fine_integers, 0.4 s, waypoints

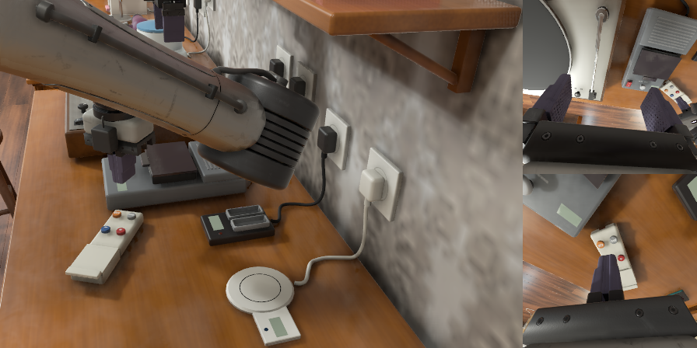R 236 130 108, 0 0 -100, 77 -64 0, 0. L 367 407 266, 0 0 -100, 0 -100 0, 94. Camera 194 -619 519, 31 82 -49, 94 -33 4
23605,12950,10843,28395,13377,8,0,36714,40672,26571,-31412,-9,-5,9400

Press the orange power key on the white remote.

22047,13687,8828,27009,15992,-6,0,36703,40674,26557,-31417,-8,-6,9400
